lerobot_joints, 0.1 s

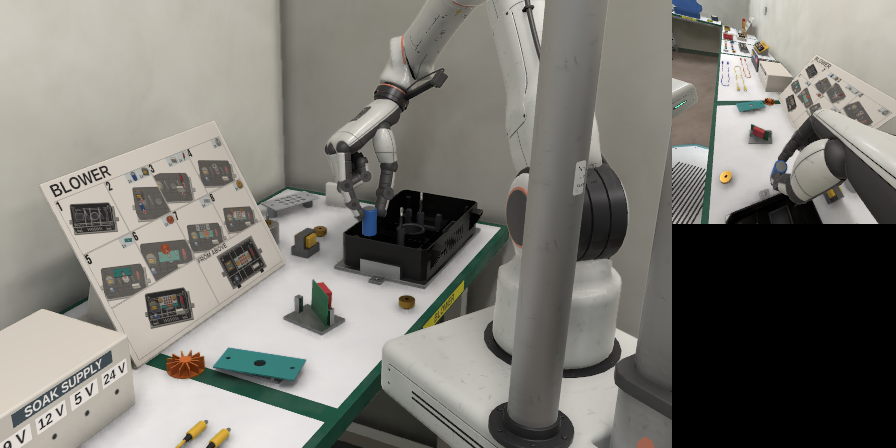R joints 18 31 92 3 101 -137, 529 -33 144, -33 5 -94, 15 99 0, 8, tips 21 46 176, 22 87 178, 9 64 89, -14 60 80, -31 60 72. Torso joints 505. Camera -547 705 632, 79 -49 -37, -53 -85 0
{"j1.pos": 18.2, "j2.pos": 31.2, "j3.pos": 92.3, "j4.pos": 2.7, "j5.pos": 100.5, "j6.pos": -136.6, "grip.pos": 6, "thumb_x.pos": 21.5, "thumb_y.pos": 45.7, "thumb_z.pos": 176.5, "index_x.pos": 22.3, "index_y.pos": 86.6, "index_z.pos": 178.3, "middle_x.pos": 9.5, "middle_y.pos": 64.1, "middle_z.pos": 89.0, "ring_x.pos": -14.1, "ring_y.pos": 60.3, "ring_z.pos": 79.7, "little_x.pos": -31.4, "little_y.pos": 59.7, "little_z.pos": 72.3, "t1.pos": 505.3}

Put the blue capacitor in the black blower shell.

{"j1.pos": 22.1, "j2.pos": 36.3, "j3.pos": 85.6, "j4.pos": -7.9, "j5.pos": 109.8, "j6.pos": -147.8, "grip.pos": 0, "thumb_x.pos": 23.4, "thumb_y.pos": 63.6, "thumb_z.pos": 171.5, "index_x.pos": 25.0, "index_y.pos": 68.9, "index_z.pos": 172.4, "middle_x.pos": 9.4, "middle_y.pos": 64.1, "middle_z.pos": 88.9, "ring_x.pos": -14.2, "ring_y.pos": 59.7, "ring_z.pos": 80.2, "little_x.pos": -30.9, "little_y.pos": 59.6, "little_z.pos": 72.1, "t1.pos": 505.3}
